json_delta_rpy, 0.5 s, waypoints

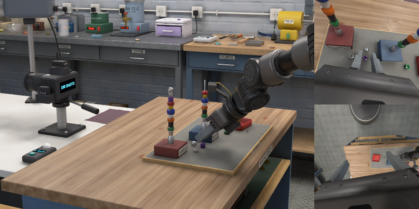R 449 -82 387, 0 0 -100, 0 100 0, 110. L 722 201 48, 67 -23 -71, -33 -94 0, 26. Camera 486 1609 517, 25 -94 -25, -97 -25 -1

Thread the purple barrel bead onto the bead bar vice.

{"right": {"position": {"x": 0.2, "y": 0.0, "z": -0.1}}, "left": {"position": {"x": -0.6, "y": -0.6, "z": -17.9}}}
